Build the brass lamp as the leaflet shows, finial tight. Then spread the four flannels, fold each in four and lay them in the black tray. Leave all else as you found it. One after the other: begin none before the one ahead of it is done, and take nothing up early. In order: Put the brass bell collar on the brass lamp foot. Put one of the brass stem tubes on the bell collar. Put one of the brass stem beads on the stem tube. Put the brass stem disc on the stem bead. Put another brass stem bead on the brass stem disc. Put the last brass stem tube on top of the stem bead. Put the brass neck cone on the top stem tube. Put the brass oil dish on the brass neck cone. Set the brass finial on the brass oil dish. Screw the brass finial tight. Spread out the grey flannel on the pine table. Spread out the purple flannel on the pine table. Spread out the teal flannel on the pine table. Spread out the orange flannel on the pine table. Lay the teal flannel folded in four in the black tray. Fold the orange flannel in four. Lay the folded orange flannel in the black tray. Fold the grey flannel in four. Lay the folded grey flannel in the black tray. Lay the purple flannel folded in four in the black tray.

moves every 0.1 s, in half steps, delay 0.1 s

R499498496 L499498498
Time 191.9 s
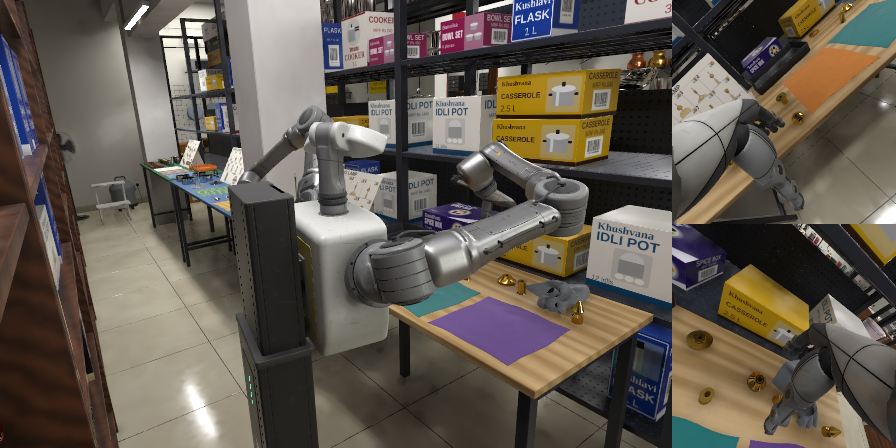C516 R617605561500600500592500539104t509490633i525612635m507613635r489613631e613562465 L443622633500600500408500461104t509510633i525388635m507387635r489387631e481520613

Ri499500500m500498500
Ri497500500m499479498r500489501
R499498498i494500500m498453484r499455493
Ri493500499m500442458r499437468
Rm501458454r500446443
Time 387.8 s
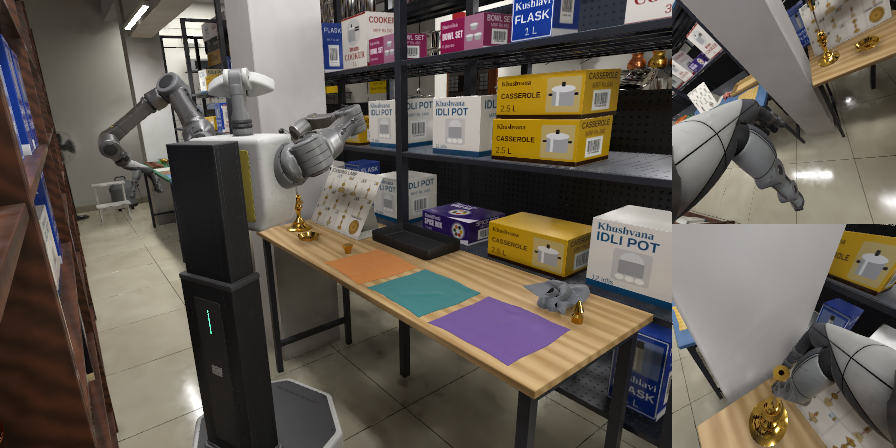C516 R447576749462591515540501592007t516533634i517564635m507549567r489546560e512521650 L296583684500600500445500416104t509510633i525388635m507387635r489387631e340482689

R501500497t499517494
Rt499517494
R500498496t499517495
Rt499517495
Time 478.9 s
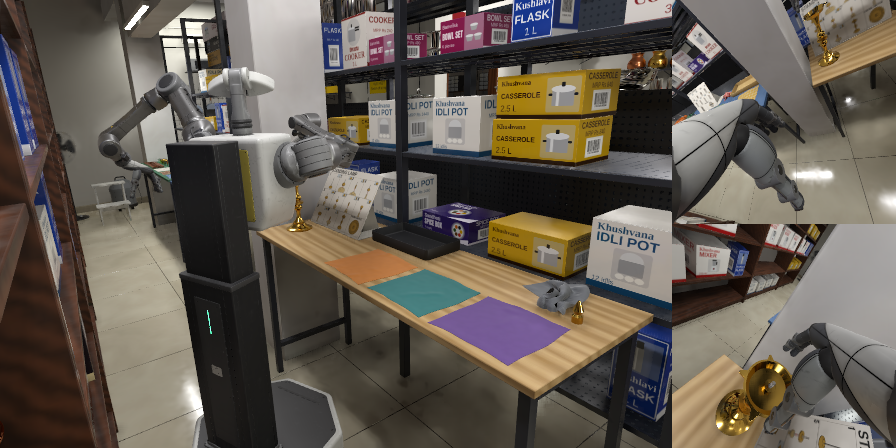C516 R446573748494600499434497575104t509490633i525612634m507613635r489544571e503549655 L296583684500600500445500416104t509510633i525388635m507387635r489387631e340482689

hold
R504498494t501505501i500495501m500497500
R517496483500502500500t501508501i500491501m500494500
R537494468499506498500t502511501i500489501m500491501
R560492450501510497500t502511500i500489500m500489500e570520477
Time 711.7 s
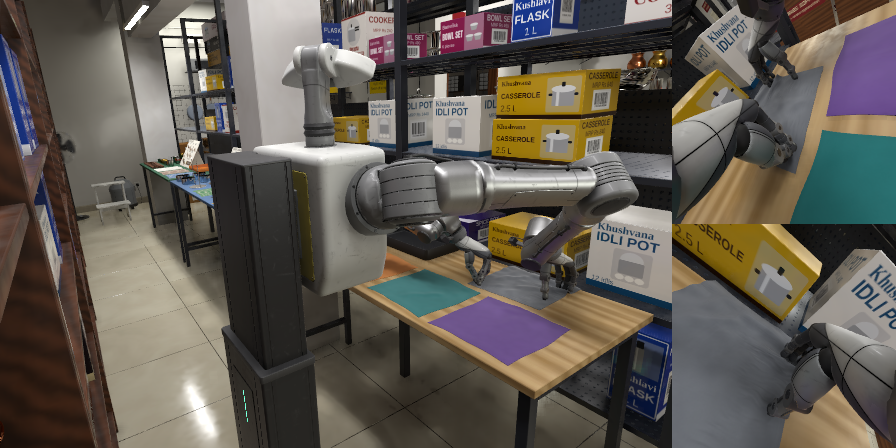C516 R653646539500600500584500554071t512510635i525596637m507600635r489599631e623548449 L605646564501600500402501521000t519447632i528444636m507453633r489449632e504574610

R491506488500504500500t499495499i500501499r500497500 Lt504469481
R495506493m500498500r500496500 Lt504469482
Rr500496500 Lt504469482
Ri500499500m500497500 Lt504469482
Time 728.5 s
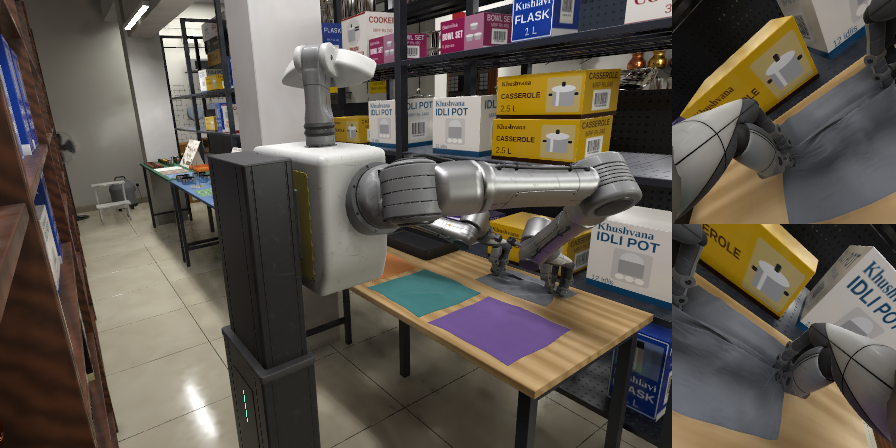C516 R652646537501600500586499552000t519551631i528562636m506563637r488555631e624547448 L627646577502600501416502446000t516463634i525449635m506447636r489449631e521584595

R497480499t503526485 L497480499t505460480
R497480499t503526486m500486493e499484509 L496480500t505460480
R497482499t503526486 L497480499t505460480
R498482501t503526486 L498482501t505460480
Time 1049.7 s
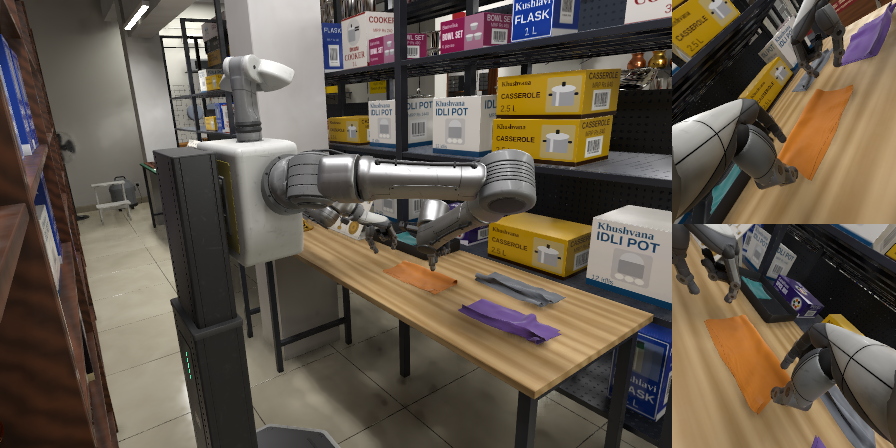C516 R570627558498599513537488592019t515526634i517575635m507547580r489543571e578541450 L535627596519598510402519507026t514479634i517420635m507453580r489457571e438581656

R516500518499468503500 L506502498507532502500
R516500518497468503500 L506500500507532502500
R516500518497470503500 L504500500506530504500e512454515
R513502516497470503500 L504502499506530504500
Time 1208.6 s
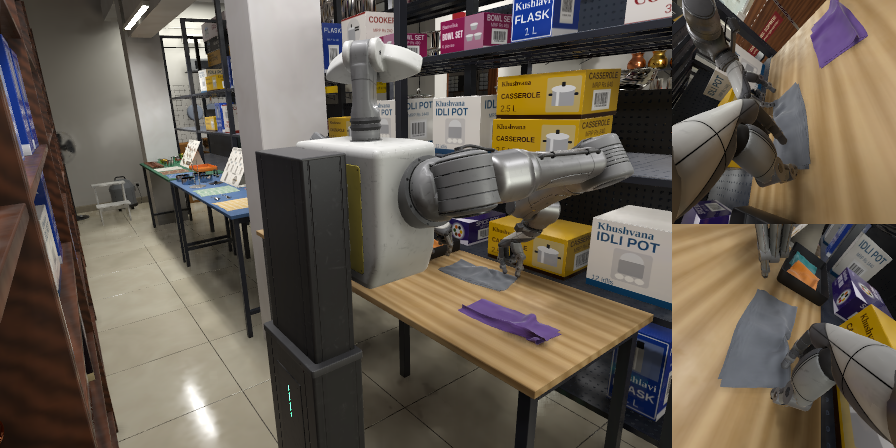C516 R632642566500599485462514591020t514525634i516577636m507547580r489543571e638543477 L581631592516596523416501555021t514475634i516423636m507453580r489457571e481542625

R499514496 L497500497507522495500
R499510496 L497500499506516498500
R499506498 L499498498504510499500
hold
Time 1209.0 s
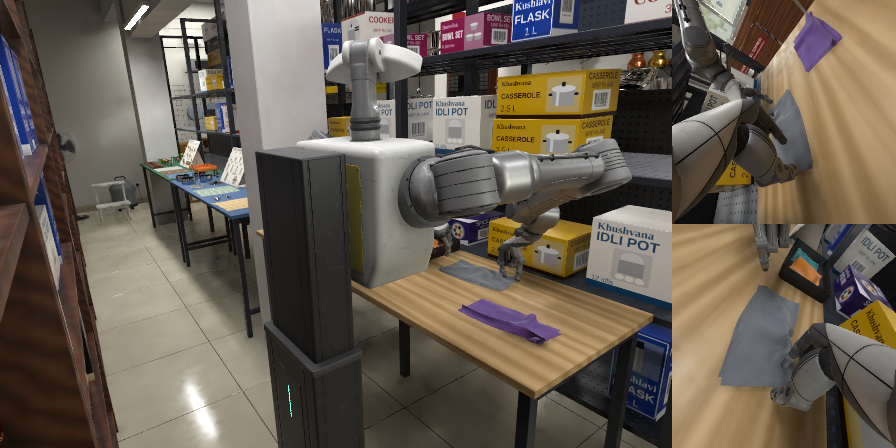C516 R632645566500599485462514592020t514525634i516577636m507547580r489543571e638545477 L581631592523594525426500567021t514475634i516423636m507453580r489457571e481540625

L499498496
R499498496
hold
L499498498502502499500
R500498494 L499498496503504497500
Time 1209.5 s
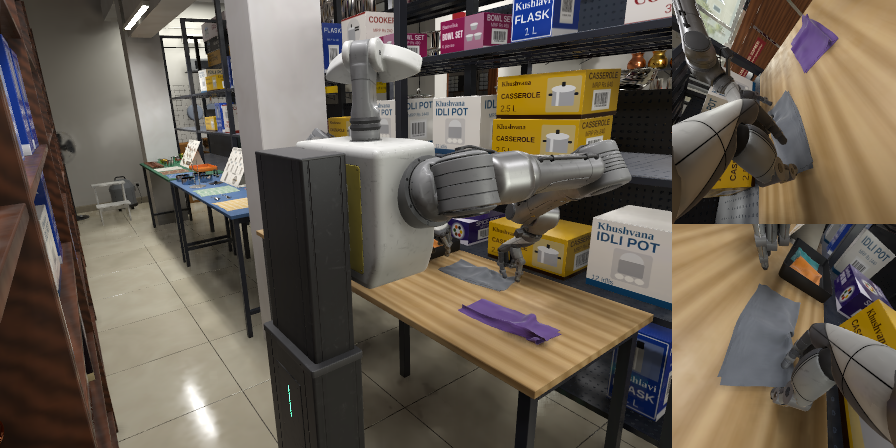C516 R632645566500599485462514592020t514525634i516576636m507547580r489543571e638545477 L581631592523594525427500568021t514475634i516423636m507453580r489457571e481539625

R500498489 L499498496505510496500
R499500486 L497498497504514494500
R500500485 L497498497504516494500
R500500483 L497500497506516493500
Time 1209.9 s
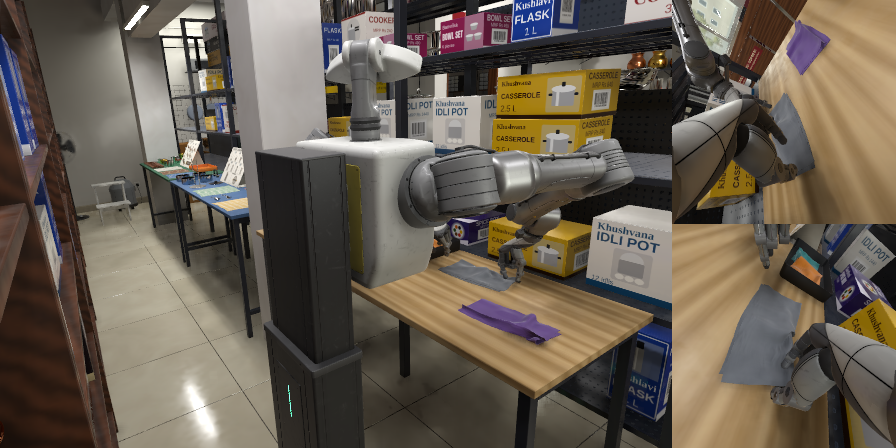C516 R633645564501599486462514592021t514525634i516577636m507547581r489543571e639544475 L581631592530592526434501575021t514475634i516423636m507453580r489457571e480539625

R500500483e502500499 L499500498506518493500
R500500485e501498497 L499500498506518493500
R499500487 L497500497506514493500
R499500487 L497498497504510494500
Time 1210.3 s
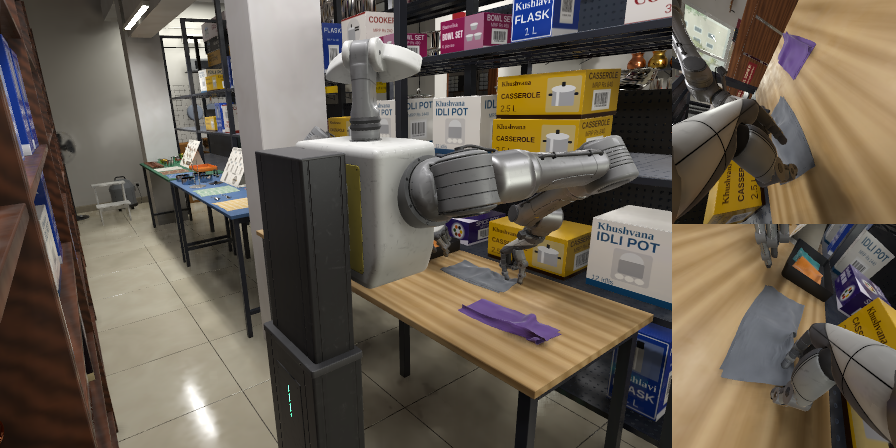C516 R633645562500599486462513592021t514525634i516577636m507547581r489543571e640542474 L581631592538589526443500582021t514475634i516423636m507453580r489457571e480538625

Ri501499499 L499498496503508497500
R500500494
hold
L499498498
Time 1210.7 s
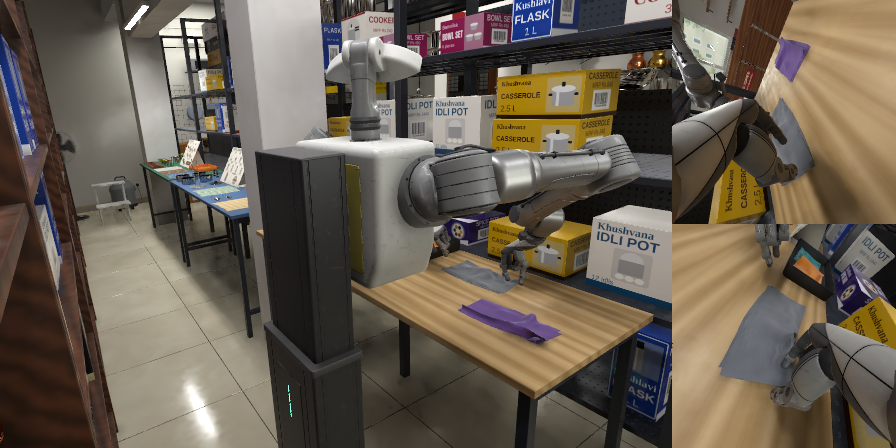C516 R633646561500599485462514592021t514525634i517576635m507547581r489543571e640542473 L581631592540588525446500584021t514475634i516423636m507453580r489457571e480538625

hold
R497494497t499497500i499504501
R497484497i499505501
R496472500500498500500i499504501
R493464503i500501500
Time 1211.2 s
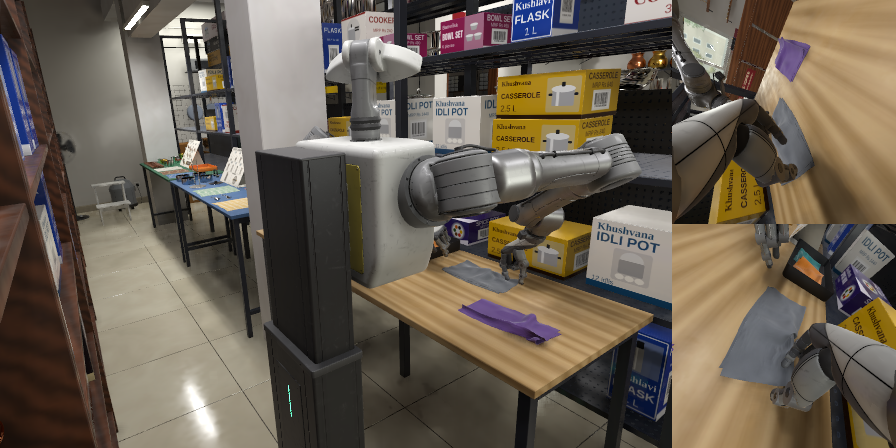C516 R633643561500599485462514591025t514523634i516580636m507547581r489543571e640540473 L581631592540588525446500584021t514475634i516423636m507453580r489457571e480538625

R488468509503498501500i500499500
R480478521505496502500
R475490529508492503500e493518516
R475496534508492503500e489528521
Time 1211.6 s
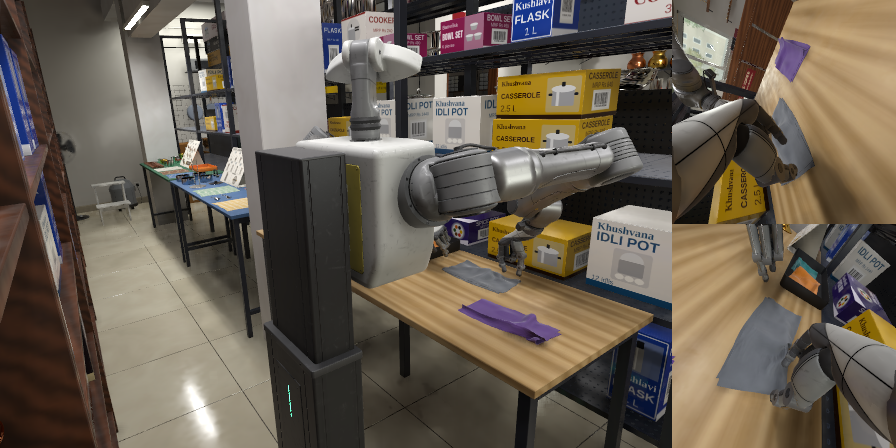C516 R630638564500599488459511591025t514522634i516580636m507547581r489543571e640540474 L581631592540588525446500584021t514475634i516423636m507453580r489457571e480538625

R475496536508492503500e490530517
R472496533509492505500e488530520
R472496533510492504500
R473496534510492504500
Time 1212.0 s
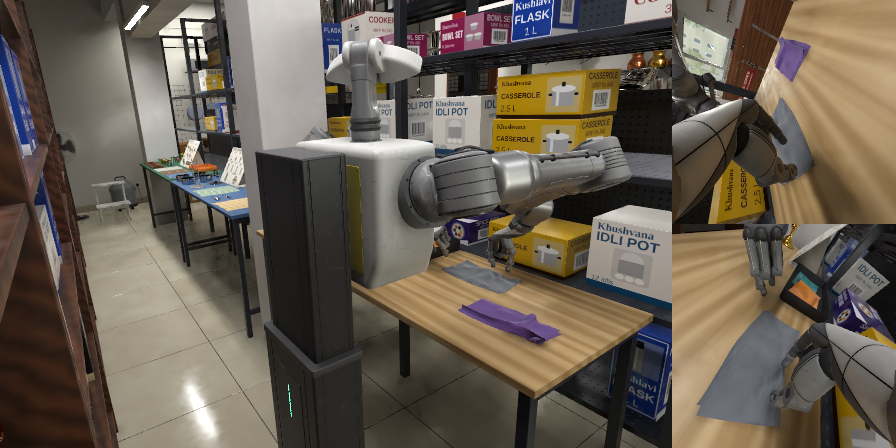C516 R624638573497600494453504588025t514522634i516580636m507547581r489543571e637545478 L581631592540588525446500584021t514475634i516423636m507453580r489457571e480538625

R476502531508494503500
R480512525505496502500
R486518519504496500500
R489522511
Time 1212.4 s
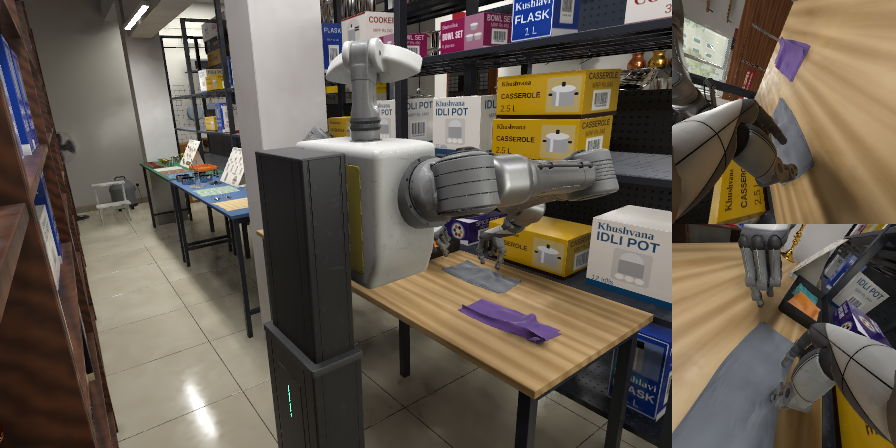C516 R619639580495600498449499586025t514522634i516580636m507547581r489543571e634552482 L581631592540588525446500584021t514475634i516423636m507453580r489457571e480538625

R495514504
hold
hold
R499498496
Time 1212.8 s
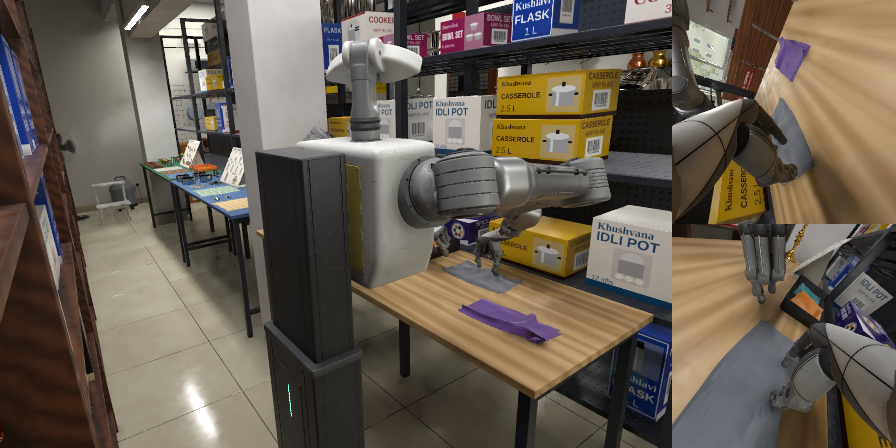C516 R618642581495600499449498586025t514522634i516580636m507547581r489543571e634554483 L581631592540588525446500584021t514475634i516423636m507453580r489457571e480538625

hold
R499500496
R499502496
R499506496
R499510498
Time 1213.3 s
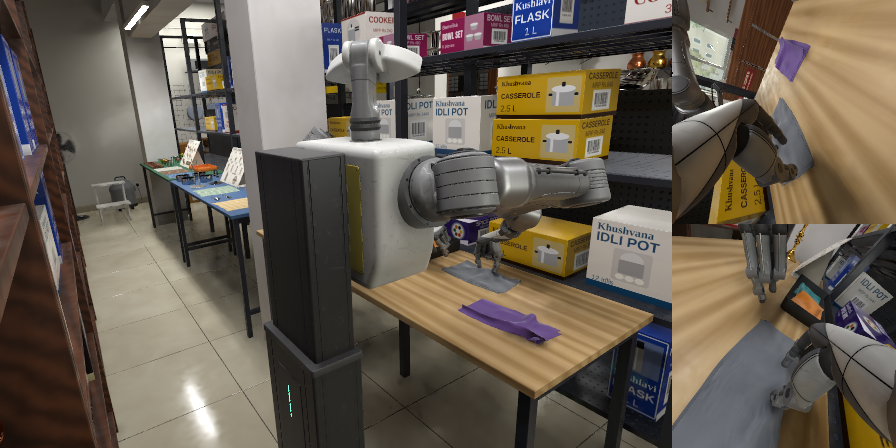C516 R618643581495600499449498586025t514522634i516580636m507547581r489543571e634554483 L581631592540588525446500584021t514475634i516423636m507453580r489457571e480538625

R499512498
R499514496
R499512496
R499508496
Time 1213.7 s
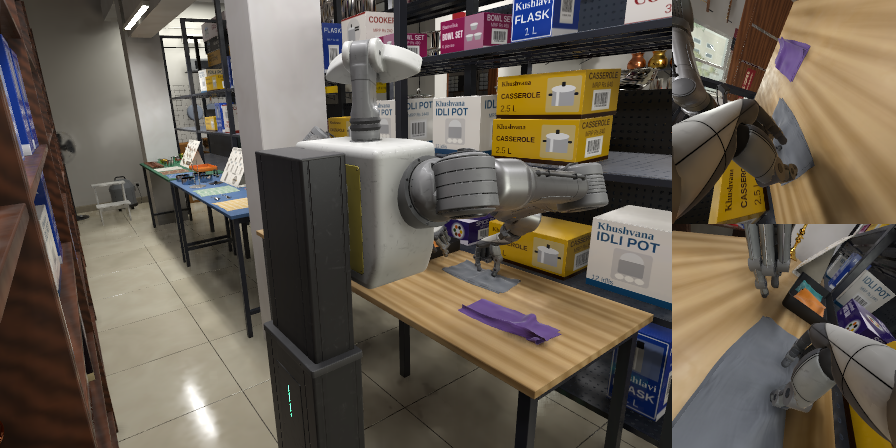C516 R618646582495600499449498586025t514522634i516580636m507547581r489543571e633557483 L581631592540588525446500584021t514475634i516423636m507453580r489457571e480538625

R499508496
hold
hold
R502508493t501503500i500496500
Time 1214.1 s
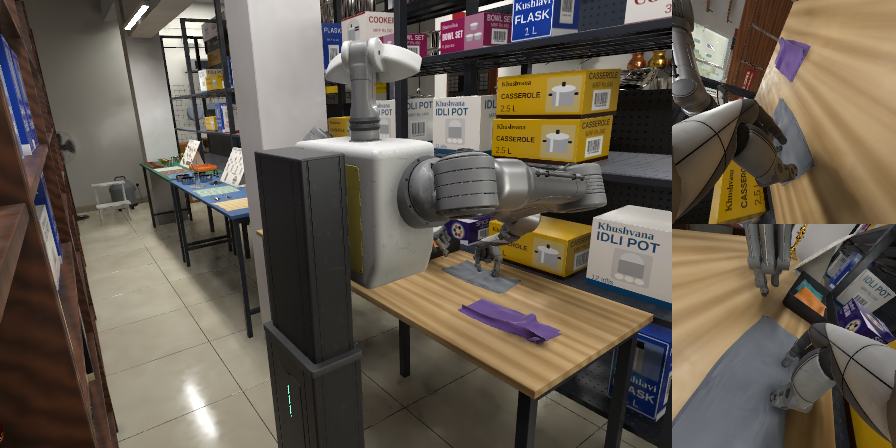C516 R618646582496600499449499586025t514522634i516580636m507547581r489543571e633557484 L581631592540588525446500584021t514475634i516423636m507453580r489457571e480538625

R504508490501500502500t501504500i500494500e499506498
R504508488t501504500i500494500e500506500
R502506488t500503501i500494500e501508497
R502506488t500502501i500493500e502512493
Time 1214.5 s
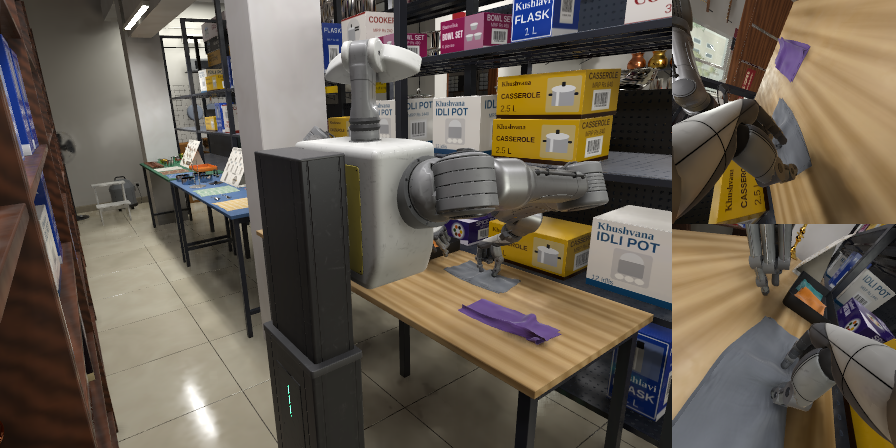C516 R619646580495600499449499586018t515527634i516575636m507547581r489543571e633556483 L581631592540588525446500584021t514475634i516423636m507453580r489457571e480538625

R502506488t500503500i500493499
R502508488t501503500i501493499
R502508488t501503500i501493499
R500506489i500495500
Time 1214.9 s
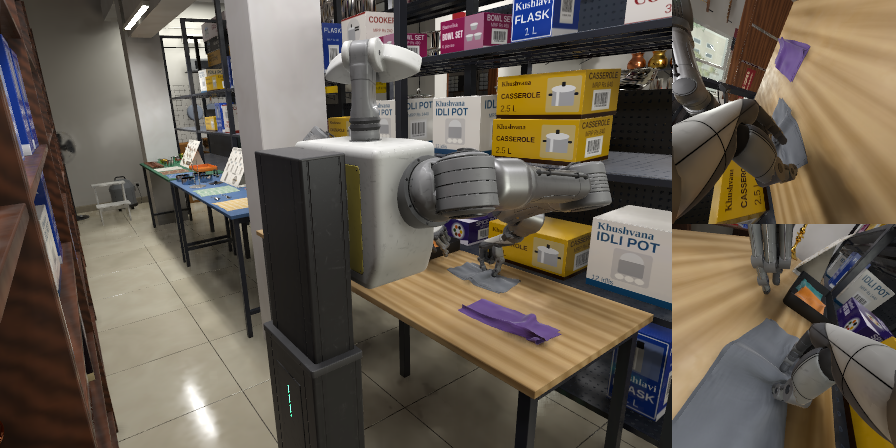C516 R620646579495600499449499586008t516533633i517568635m507547581r489543571e634556482 L581631592540588525446500584021t514475634i516423636m507453580r489457571e480538625

R500506489t500501501i500496500
R502506488t500501501i500495500
R501506487t500502501i501494500
Rt500502501i501494500
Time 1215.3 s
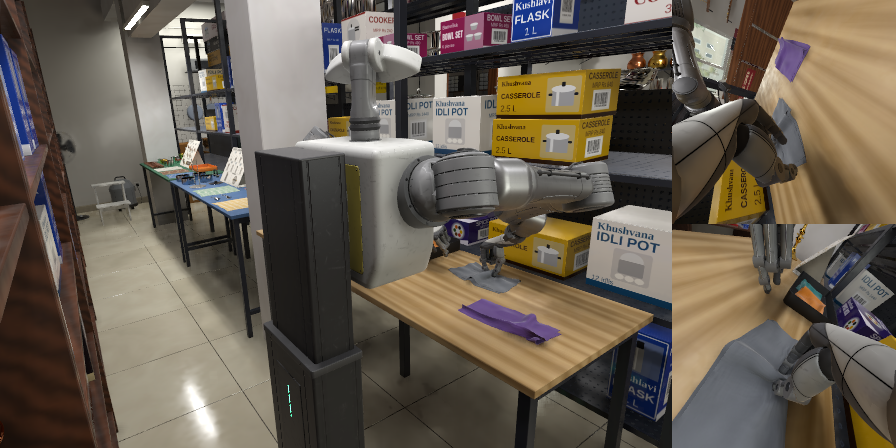C516 R621646578495600499449498586003t516537634i517565636m507547581r489543571e635556480 L581631592540588525446500584021t514475634i516423636m507453580r489457571e480538625

Rt500503500i501492499
Rt501504500i501491499
Rt501505500i501492499
Ri501497499
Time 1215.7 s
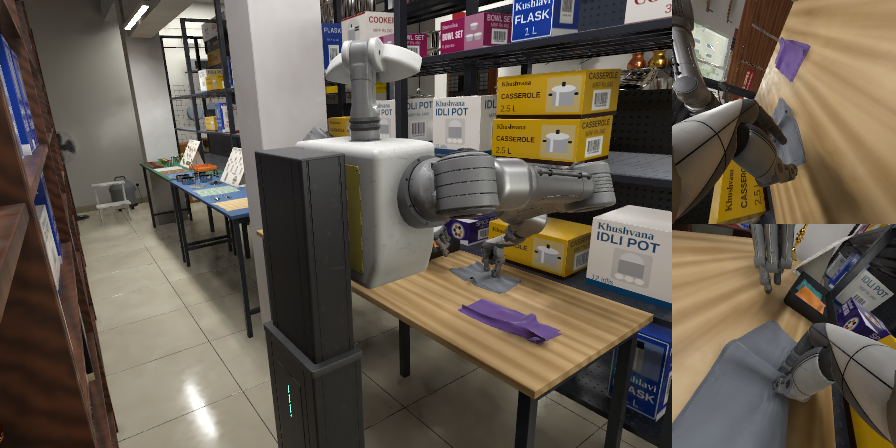C516 R621646578495600499449498586000t517539635i517560637m507547581r489543571e635556480 L581631592540588525446500584021t514475634i516423636m507453580r489457571e480538625

Rt500505499i501492498m500500499
Rt501513496i502484495m500500497r500500498
Rt502520493i504478491m500500496r500500497
R499504496t502522492i504476490r500500497
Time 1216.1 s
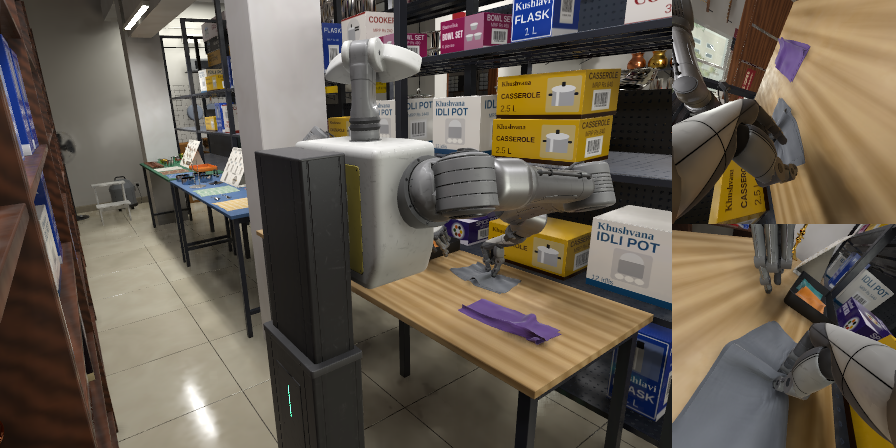C516 R621646577495600499449498586000t517540635i518557636m507547578r489543569e635556480 L581631592540588525446500584021t514475634i516423636m507453580r489457571e480538625

R499498496t502521492m500500497r500500497
R497490497t502521492m500500497r500500497
R495480498t502522492m500500497r500500497
R494472500t502522492i503478490m500500497r500501497
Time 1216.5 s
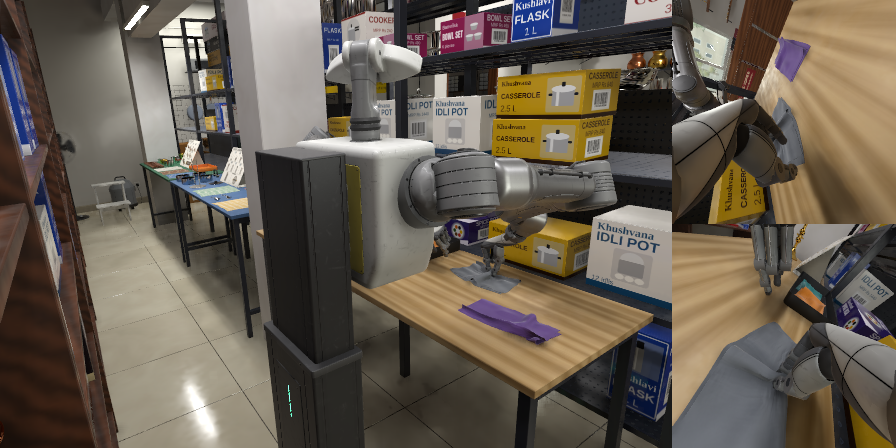C516 R620644578495600499449498586000t517540635i519555636m507547574r489543566e636554480 L581631592540588525446500584021t514475634i516423636m507453580r489457571e480538625

R492470501t503522492m500500497r500501497
R490472502t502522492m500500497r500501497
R490474502t503522492m500500497r500501497
R492474501t502522491m500500497e497482510
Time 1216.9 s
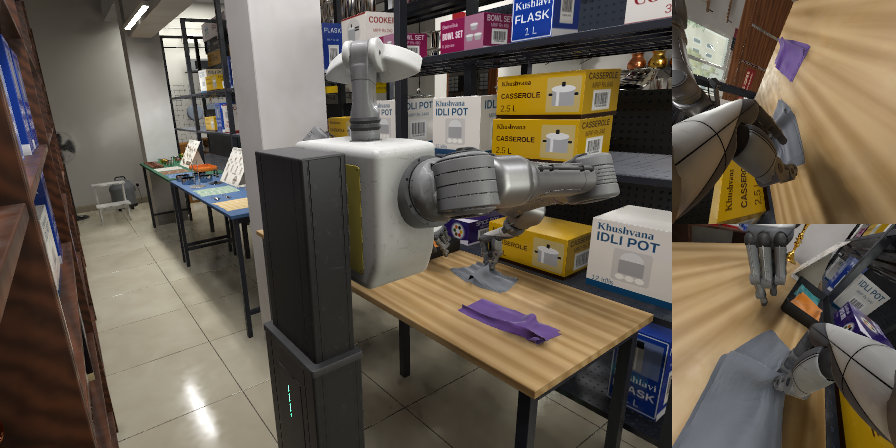C516 R619639579495600499449498586000t517540635i518555636m507547570r489545562e636550480 L581631592540588525446500584021t514475634i516423636m507453580r489457571e480538625

R492472501t502522491m500501498r500501499
R490472502t502522492m500501498r500502499
R490472502t502522492
R492478501t502522492
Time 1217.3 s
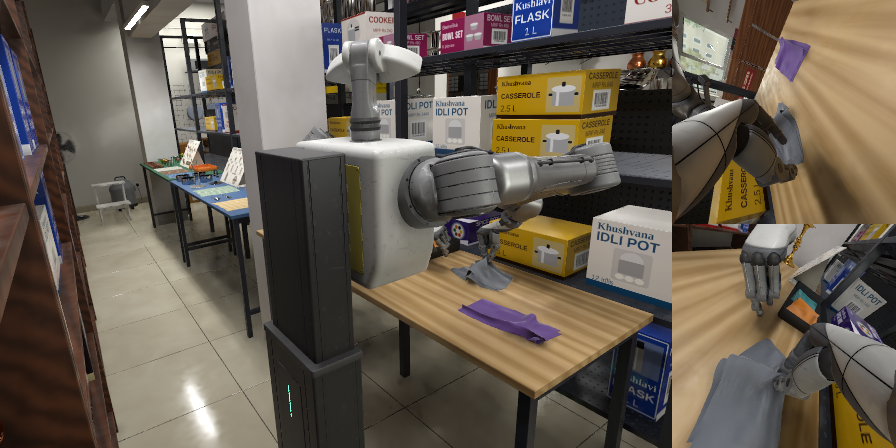C516 R617633580495600499449498586000t517540635i518555636m507548568r489547560e636545481 L581631592540588525446500584021t514475634i516423636m507453580r489457571e480538625

R494482500t502522492
R495488498t502522492
Rt502522492
Rt502522492
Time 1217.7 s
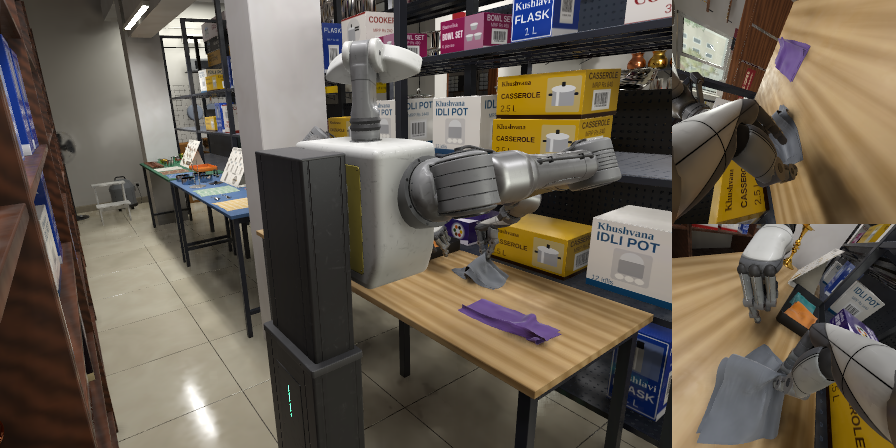C516 R616631580495600499449498586000t517540635i518555636m507548568r489547560e636543481 L581631592540588525446500584021t514475634i516423636m507453580r489457571e480538625

Rt502522492
R499498498t502522492
Rt502522492 L501498491t499503500i500497500
Rt502522492 L502496482501500497500t499507500i500494500
Rt502522492 L501494470504500494500t499507500i500493500
Rt502522492 L501494459506500493500t499505500
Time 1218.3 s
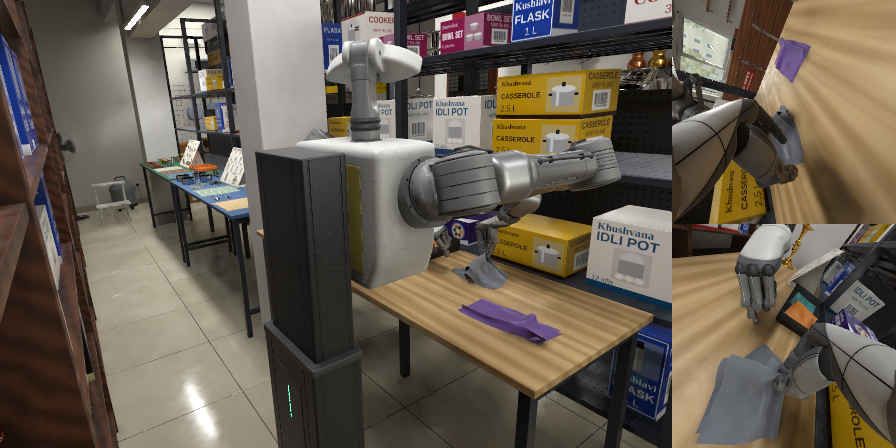C516 R616631580495600499449498586000t517540635i518555636m507548568r489547560e636543481 L581631590541588526446500584028t514479634i516419636m507453580r489457571e479541625

Rt502522492 L503494454505500491500
Rt502522492 L503492454504500490500
Rt502522492 L503492454505500491500
Rt502522492 L503492454507500491500
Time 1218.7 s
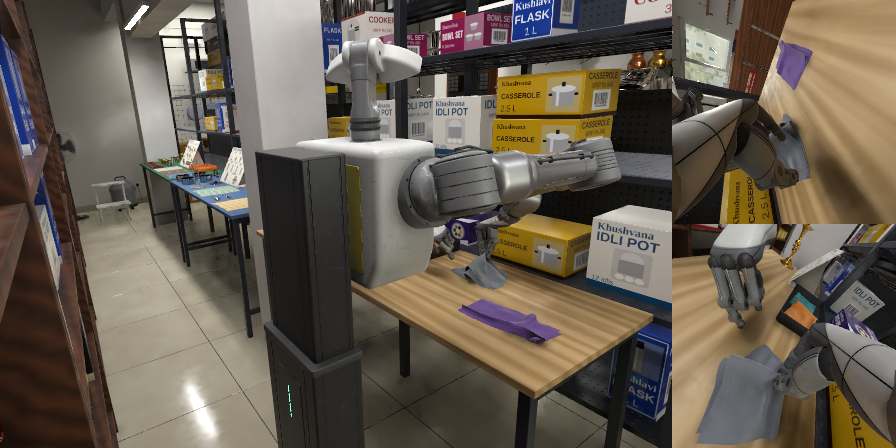C516 R616631580495600499449498586000t517540635i518555636m507548568r489547560e636543481 L582629581546584529446500584032t513483634i516416636m507453580r489457571e478550625

Rt502522492 L505494453506500489500
Rt502522492 L508494456504500490500
Rt502522492 L514498458507500491500
Rt502522492 L518504458507500491500
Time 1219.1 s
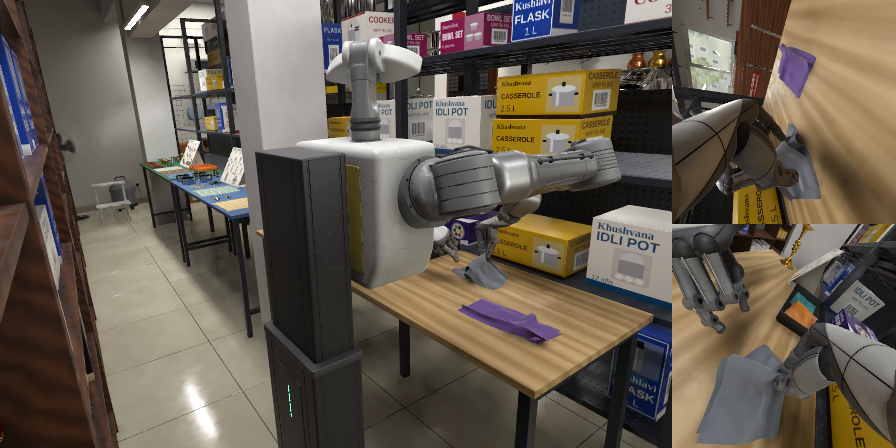C516 R616631580495600499449498586000t517540635i518555636m507548568r489547560e636543481 L584628572552579533446500584032t513483634i516416636m507453580r489457571e480560624

Rt502522492 L522506463506500489500
Rt502522492 L524508469506500489500
Rt502522492 L526514479
Rt502522492 L527520492503502497500
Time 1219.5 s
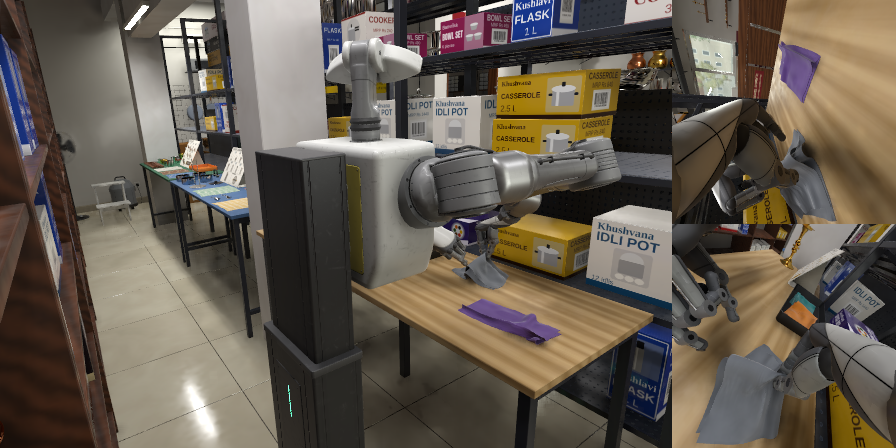C516 R616631580495600499449498586000t517540635i518555636m507548568r489547560e636543481 L589630565557573537446500584032t513483634i516416636m507453580r489457571e485570622

Rt502522492 L527522502503502497500
Rt502522492 L528526511501500497500e519516495
Rt502522492 L527528513
Rt502522492 L525528514
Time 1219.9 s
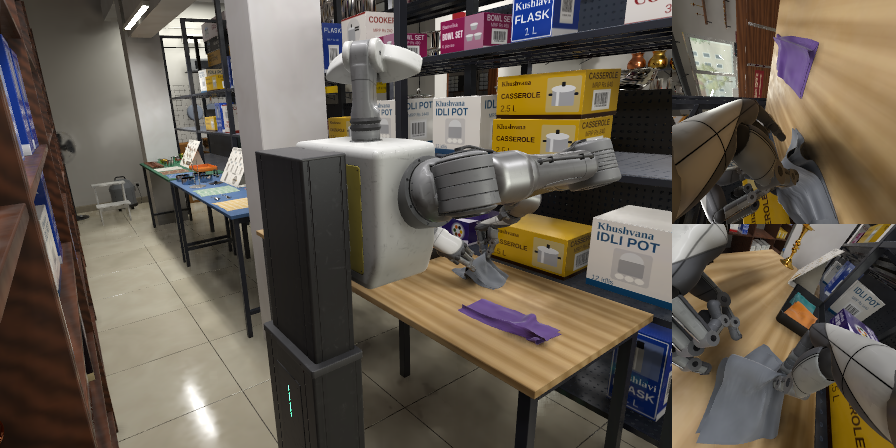C516 R616631580495600499449498586000t517540635i518555636m507548568r489547560e636543481 L596636566559572537446500584032t513483634i516416636m507453580r489457571e489574621

Rt502522492 L522524513
Rt502522492 L519518510
Rt502522492 L510510504
Rt502522492
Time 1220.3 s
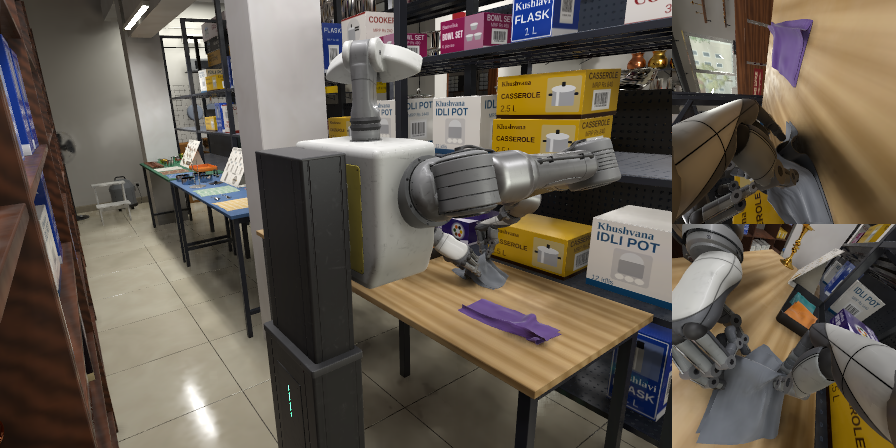C516 R616631580495600499449498586000t517540635i518555636m507548568r489547560e636543481 L600641569559572537446500584032t513483634i516416636m507453580r489457571e491577620

Rt502522492
Rt502522492
Rt502522492 Lt500498500i500501500
Rt502522492 L501500497t501494500i500505500
Rt502522492 L504504499t501494500i500506500
Rt502522492 Lt501495500i500506500
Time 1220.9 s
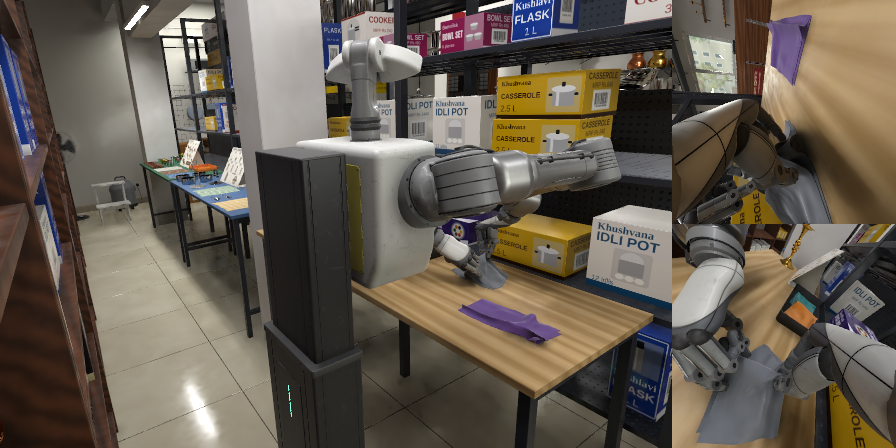C516 R616631580495600499449498586000t517540635i518555636m507548568r489547560e636543481 L601642569559572537446500584026t514478634i516419636m507453580r489457571e492578619

Rt502522492 Lt501496500i500506500
Rt502522492 Lt501496500i500506500
Rt502522492 Lt501496500i500507500
Rt502522492 Lt501496500i500507500
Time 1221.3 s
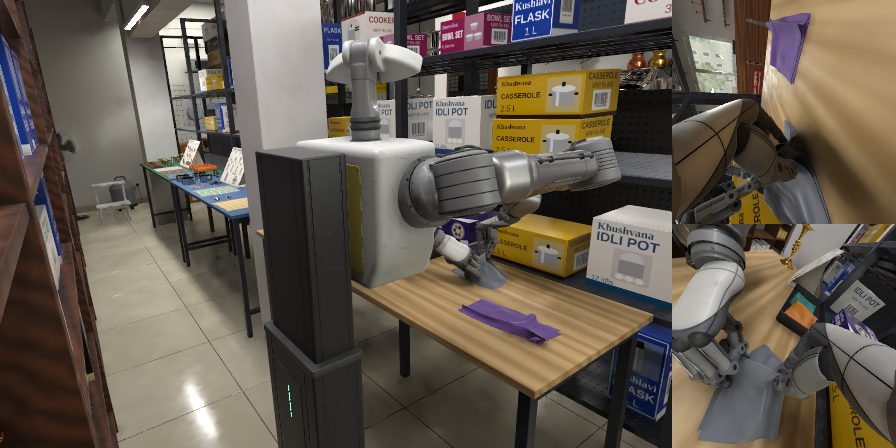C516 R616631580495600499449498586000t517540635i518555636m507548568r489547560e636543481 L601642569559572537446500584018t515474634i516427636m507453580r489457571e492578619

Rt502522492 Lt501496500i500507500
Rt502522492 Lt501496500i501507500
Rt502522492 Lt501496500i501507500
Rt502522492 Lt501496500i501507500
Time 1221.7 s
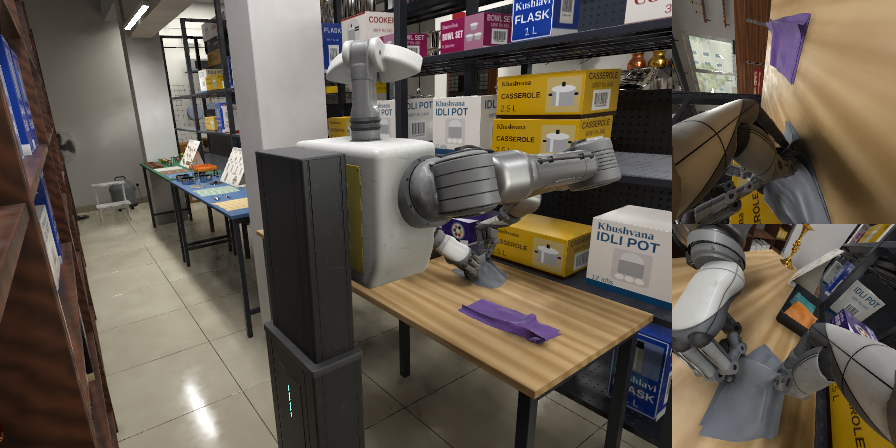C516 R616631580495600499449498586000t517540635i518555636m507548568r489547560e636543481 L601642569559572537446500584009t515469634i517435636m507453580r489457571e492578619

Rt502522492 Lt501496500i501507500
Rt502522492 Lt501495500i501507499
Rt502522492 Lt501495500i501507499
Rt502522492 Lt501495500i501506499
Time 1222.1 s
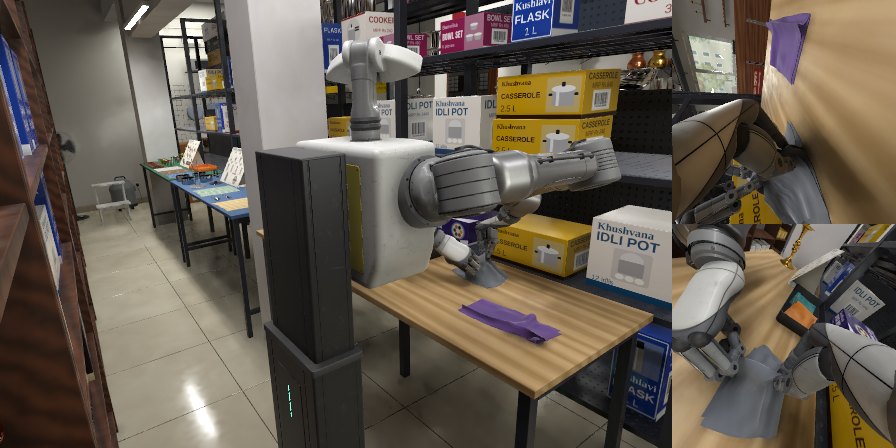C516 R616631580495600499449498586000t517540635i518555636m507548568r489547560e636543481 L601642569559572537446500584000t516464634i518443636m507453580r489457571e492578619

Rt502522492 Lt501495500i500505499
Rt502522492 Lt501494500
Rt502522492 Lt501493500
Rt502522492 Lt501492498i501506498
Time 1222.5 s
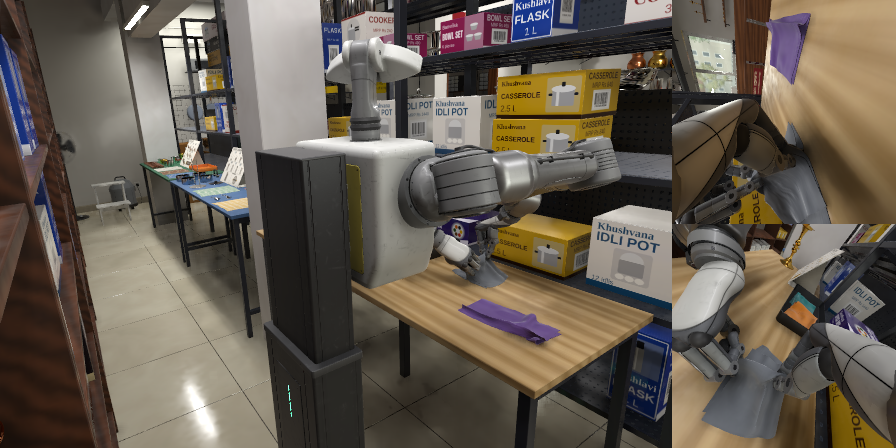C516 R616631580495600499449498586000t517540635i518555636m507548568r489547560e636543481 L601642569559572537446500584000t516463636i518444636m507453580r489457571e492578619

Rt502522492 Lt502484495i503514495m500500497r500499498
Rt502522492 Lt503477491i504522491r500500497
Rt502522492 Lt503474491i504523490m500500496r500500497
Rt502522492 Lt503475491m500500497r500500497
